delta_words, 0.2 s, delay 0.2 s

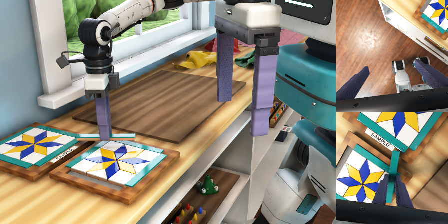R -171 430 891, 1 100 0, 4 0 100, 19. L 109 233 559, 0 100 0, -22 0 97, 128. Base. Camera 485, -1 39 92, 100 2 0

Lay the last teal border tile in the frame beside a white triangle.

R left 4 up 1 near 99 cw 16 tipleft 1 close 6 L right 0 tipaway 0 B500500500
